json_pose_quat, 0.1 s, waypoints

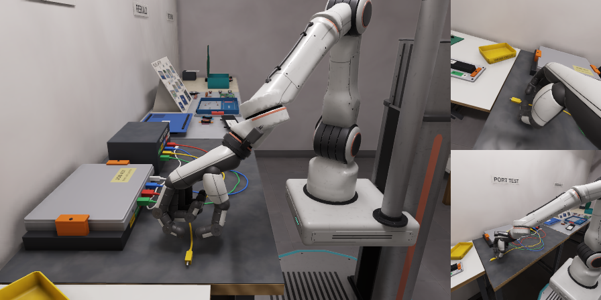R 471 401 31, 5 37 -93, 99 -12 1, 8, tips 24 46 155, 25 88 156, 9 62 105, -14 57 94, -30 56 85. Base. Camera 404 935 417, 0 -94 -35, -100 0 0
{"arm": {"position": [0.471, 0.401, 0.031], "rotation": [0.126, -0.733, -0.652, -0.145], "gripper": 0.008, "thumb": [0.024, 0.046, 0.155], "index": [0.025, 0.088, 0.156], "middle": [0.009, 0.062, 0.105], "ring": [-0.014, 0.057, 0.094], "little": [-0.030, 0.056, 0.085]}, "base": [0.000, 0.000, 0.000]}

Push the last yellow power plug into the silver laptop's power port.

{"arm": {"position": [0.471, 0.406, 0.023], "rotation": [0.129, -0.729, -0.655, -0.148], "gripper": 0.009, "thumb": [0.024, 0.045, 0.154], "index": [0.025, 0.087, 0.156]}}
